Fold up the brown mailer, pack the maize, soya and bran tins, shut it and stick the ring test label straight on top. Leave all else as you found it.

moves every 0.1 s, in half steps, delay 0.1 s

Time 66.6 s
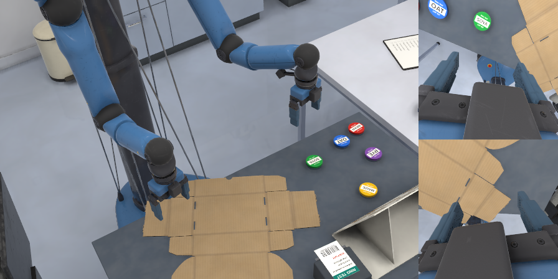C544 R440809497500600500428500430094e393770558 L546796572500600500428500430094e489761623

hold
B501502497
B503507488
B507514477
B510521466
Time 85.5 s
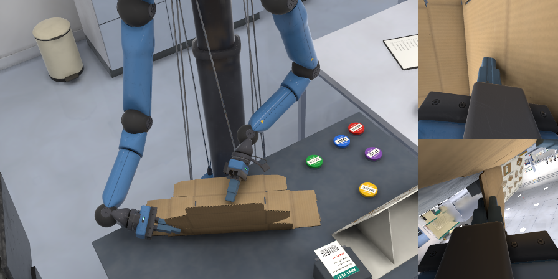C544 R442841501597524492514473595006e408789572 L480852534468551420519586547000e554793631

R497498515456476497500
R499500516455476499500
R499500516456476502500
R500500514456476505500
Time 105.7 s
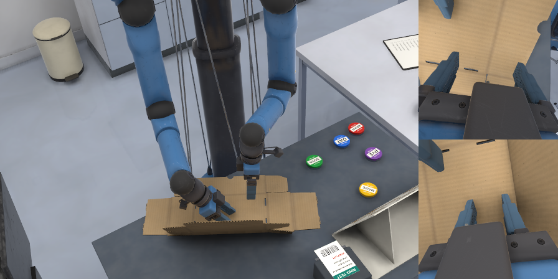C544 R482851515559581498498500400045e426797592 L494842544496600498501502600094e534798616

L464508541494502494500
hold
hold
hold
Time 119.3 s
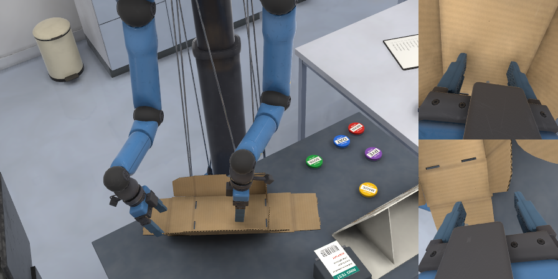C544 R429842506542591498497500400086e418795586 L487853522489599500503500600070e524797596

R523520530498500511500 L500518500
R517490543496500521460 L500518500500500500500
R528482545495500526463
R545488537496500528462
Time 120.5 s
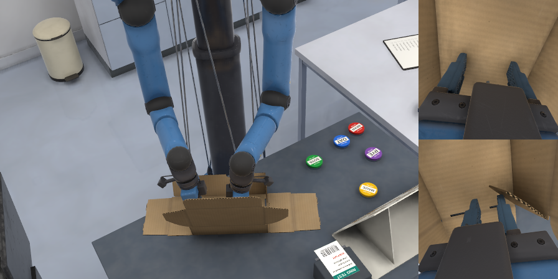C544 R459846515516598486497487401030e426798598 L487853522490600500503500600070e524797596

R518518469
R506510480
R484490513
R461466541
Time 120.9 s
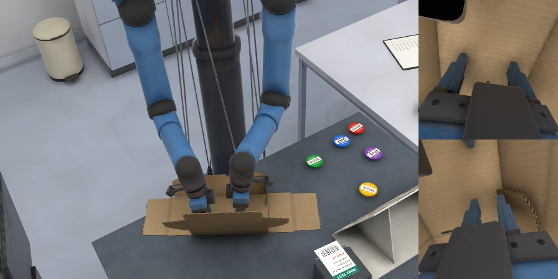C544 R462849511517598486497486401030e426797596 L487853522490599500503500600070e524797596

R440446544503500499500
R431434531507500500500
R441420514508500498500
R454416508507500500486
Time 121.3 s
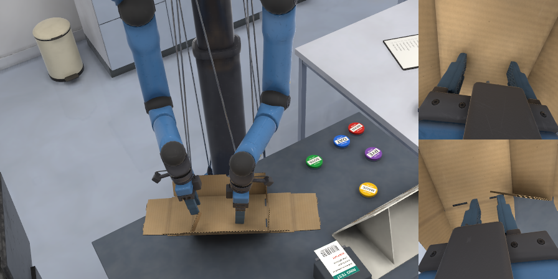C544 R450836520517598489497489401030e423798601 L487853522490600500503500600070e524797595

R458454542504498501500
R457500584503498499470
R458524607
R461530613504500501500
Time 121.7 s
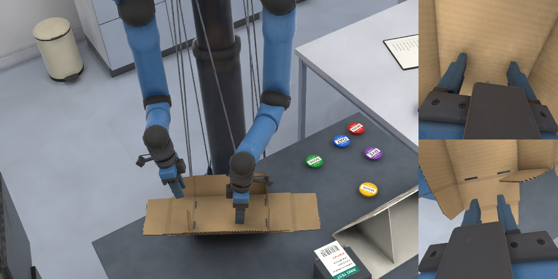C544 R440829532518598491498491400020e421798616 L487853522490599500503500600070e524797596

R463532614506500502500
R467538605506500502500
R486560558
R505576503
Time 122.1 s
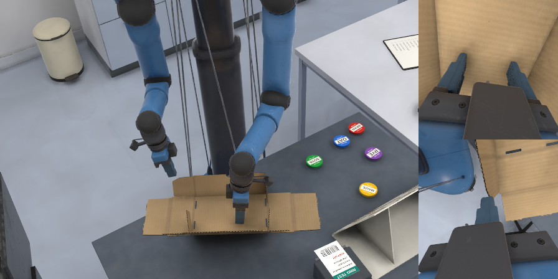C544 R432837556518598494498494400000e422794638 L487853522490600500503500600070e524797595

R508552459
R501512433
R508492426
R521490428
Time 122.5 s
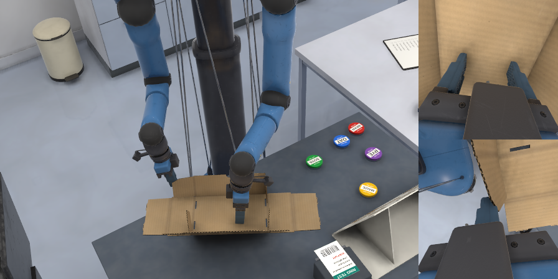C544 R434844545517598494498494400000e421797627 L487853522490600500503500600070e524797596

R540494435
R553500444
R565506459
R571510472
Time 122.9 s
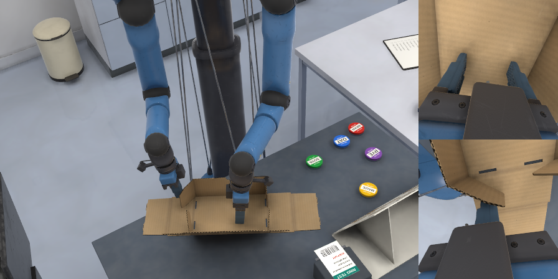C544 R443843534517598494498495400000e421798614 L487853522490600500503500600070e524797596

R570510491
R570510510
R559514522
R543516529501502498500
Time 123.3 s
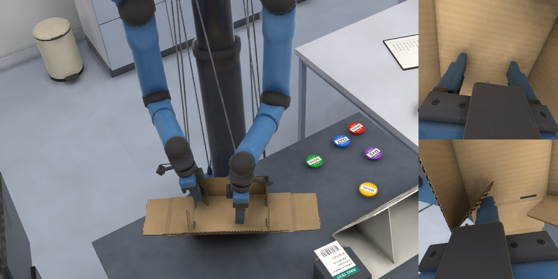C544 R458846534517598494498494400000e421798612 L487853522490600500503500600070e524797596

R529514529
R517512521
R508508510
hold
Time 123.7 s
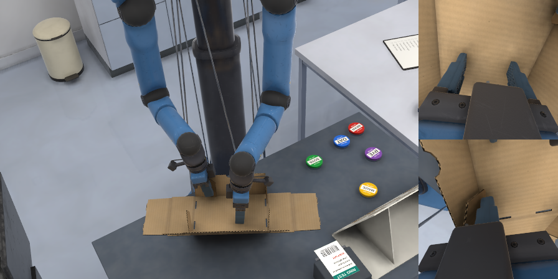C544 R464848540517598494497494400000e419798615 L487853522490599500503500600070e524797596

hold
hold
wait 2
R501502496
hold
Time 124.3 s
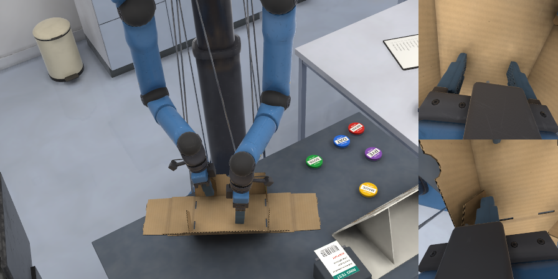C544 R464848540517598494497495400000e419798615 L487853522490599500503500600070e524797596

R501502496
hold
hold
R477490473
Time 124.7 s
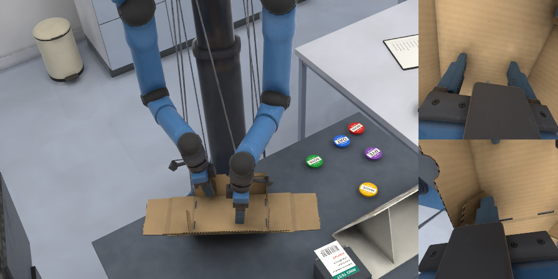C544 R464849540517598494497495400000e419798615 L487853522490599500503500600070e524797596

R454476450
R439460455
R432446472
R443428489
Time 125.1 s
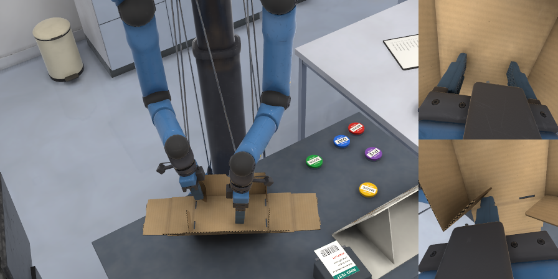C544 R451840532518598494497495400000e422798610 L487853522490599500503500600070e524797596

R456420497502504501516
R457448496503526502500
R456484490506548502534
R453510488509562501500
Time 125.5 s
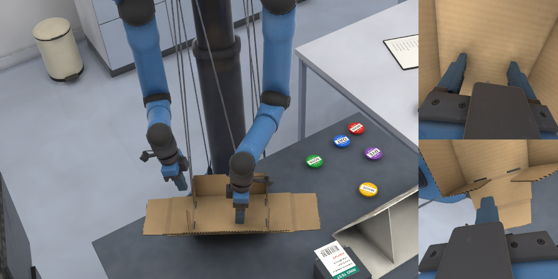C544 R442829531516598493478497403002e422799609 L487853522490599500503500600070e524797596

R452524485511568502540
R454528486511568502537
R454528486511568502540
R454528486511570502527
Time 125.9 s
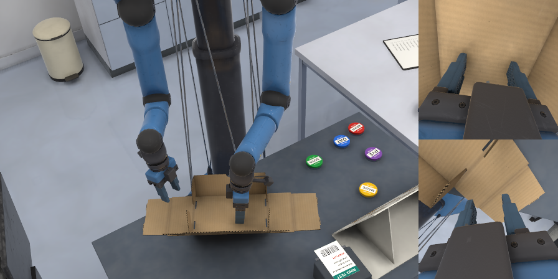C544 R431834528512599494432503427059e422798608 L487853522490599500503500600070e524797596

R454526486511570502517
R454526486512568503500
R456526487512568503500
R454526489509570504500
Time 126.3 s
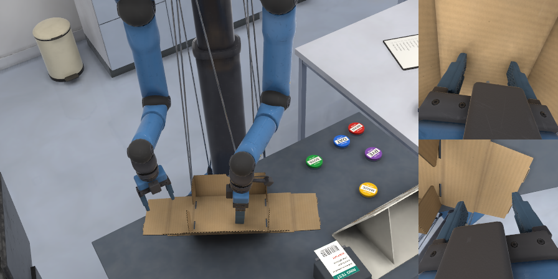C544 R421840526507600498404506472076e421798605 L487853522490599500503500600070e524797596

R457524489509564504500
R474514492506538502500
R492504497502514501500
hold
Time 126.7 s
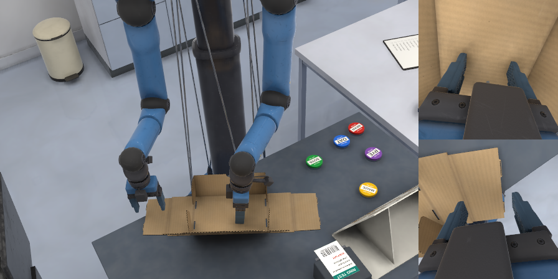C544 R415843525505600500400505503076e421798602 L487853522490600500503500600070e524797596

hold
R502536497
R504566498
R504558501
